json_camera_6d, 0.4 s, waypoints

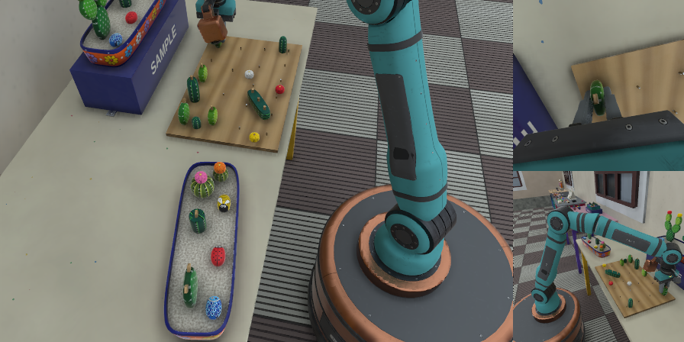R -120 -422 1340, 0 62 78, 98 15 -12, 20. Camera 1583, 0 -62 -78
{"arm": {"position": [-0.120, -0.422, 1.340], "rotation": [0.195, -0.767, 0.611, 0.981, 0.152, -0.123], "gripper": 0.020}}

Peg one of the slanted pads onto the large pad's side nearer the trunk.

{"arm": {"position": [-0.121, -0.430, 1.328], "rotation": [0.200, -0.766, 0.611, 0.980, 0.155, -0.126], "gripper": 0.000}}
